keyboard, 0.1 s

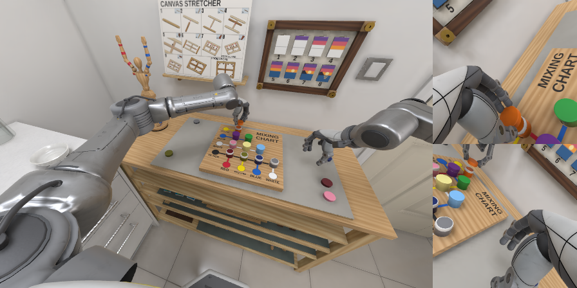R 371 412 394, 0 100 3, -9 -3 100, 56, tips 13 15 134, 26 87 135, 6 87 136, -11 43 72. L 122 423 652, 2 100 1, -74 2 -68, 31, tips 14 -24 134, 25 -72 135, 7 -71 136, -11 -46 60. Base. Camera 528, 0 67 74, 100 0 0

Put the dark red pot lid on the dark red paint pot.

R> d16 f2 s14 L> x14
